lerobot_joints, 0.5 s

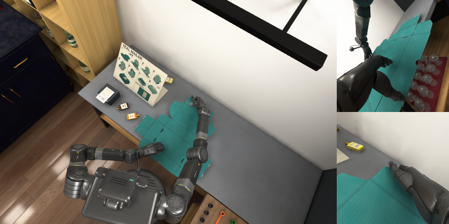R joints 65 17 -45 25 62 -41 10, 722 -256 48, 7 33 -94, 99 -17 1, 0, tips 64 96 80, 23 81 105, 5 84 111, -13 78 106, -32 69 91. L joints 32 30 -79 118 1 -45 29, 327 -64 21, 35 -20 -92, -41 85 -34, 96, tips 15 13 122, 21 -106 124, 4 -107 125, -13 -107 122, -28 -104 102. Torso joints 333. Base. Camera 39 -111 1374, 40 2 -91, 23 -97 8
{"right_j1.pos": 64.6, "right_j2.pos": 17.5, "right_j3.pos": -45.4, "right_j4.pos": 25.2, "right_j5.pos": 61.6, "right_j6.pos": -40.6, "right_j7.pos": 9.9, "right_grip.pos": 0, "right_thumb_x.pos": 64.0, "right_thumb_y.pos": 95.6, "right_thumb_z.pos": 79.9, "right_index_x.pos": 22.8, "right_index_y.pos": 80.8, "right_index_z.pos": 105.2, "right_middle_x.pos": 4.5, "right_middle_y.pos": 84.4, "right_middle_z.pos": 110.9, "right_ring_x.pos": -13.2, "right_ring_y.pos": 78.4, "right_ring_z.pos": 106.1, "right_little_x.pos": -31.9, "right_little_y.pos": 68.8, "right_little_z.pos": 91.2, "left_j1.pos": 32.2, "left_j2.pos": 29.6, "left_j3.pos": -79.2, "left_j4.pos": 118.0, "left_j5.pos": 0.7, "left_j6.pos": -45.3, "left_j7.pos": 28.5, "left_grip.pos": 100, "left_thumb_x.pos": 15.0, "left_thumb_y.pos": 12.6, "left_thumb_z.pos": 122.4, "left_index_x.pos": 21.1, "left_index_y.pos": -105.7, "left_index_z.pos": 124.2, "left_middle_x.pos": 3.9, "left_middle_y.pos": -106.6, "left_middle_z.pos": 124.9, "left_ring_x.pos": -12.5, "left_ring_y.pos": -106.9, "left_ring_z.pos": 121.5, "left_little_x.pos": -28.1, "left_little_y.pos": -104.4, "left_little_z.pos": 102.2, "t1.pos": 332.8, "forward.pos": 0.0, "left.pos": 0.0, "turn_left.pos": 0.0}

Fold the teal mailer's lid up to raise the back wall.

{"right_j1.pos": 63.4, "right_j2.pos": 19.7, "right_j3.pos": -46.2, "right_j4.pos": 31.0, "right_j5.pos": 59.9, "right_j6.pos": -43.0, "right_j7.pos": 14.4, "right_grip.pos": 0, "right_thumb_x.pos": 64.0, "right_thumb_y.pos": 95.5, "right_thumb_z.pos": 79.9, "right_index_x.pos": 22.7, "right_index_y.pos": 80.6, "right_index_z.pos": 105.2, "right_middle_x.pos": 4.5, "right_middle_y.pos": 84.2, "right_middle_z.pos": 110.9, "right_ring_x.pos": -13.3, "right_ring_y.pos": 78.3, "right_ring_z.pos": 106.2, "right_little_x.pos": -32.1, "right_little_y.pos": 68.4, "right_little_z.pos": 90.7, "left_j1.pos": 39.3, "left_j2.pos": 27.6, "left_j3.pos": -80.2, "left_j4.pos": 116.3, "left_j5.pos": 16.3, "left_j6.pos": -51.0, "left_j7.pos": 27.1, "left_grip.pos": 100, "left_thumb_x.pos": 17.2, "left_thumb_y.pos": 7.1, "left_thumb_z.pos": 123.2, "left_index_x.pos": 21.1, "left_index_y.pos": -105.7, "left_index_z.pos": 124.2, "left_middle_x.pos": 4.0, "left_middle_y.pos": -106.2, "left_middle_z.pos": 125.3, "left_ring_x.pos": -12.5, "left_ring_y.pos": -106.9, "left_ring_z.pos": 121.5, "left_little_x.pos": -28.1, "left_little_y.pos": -104.4, "left_little_z.pos": 102.2, "t1.pos": 332.7, "forward.pos": 0.0, "left.pos": 0.1, "turn_left.pos": 0.0}
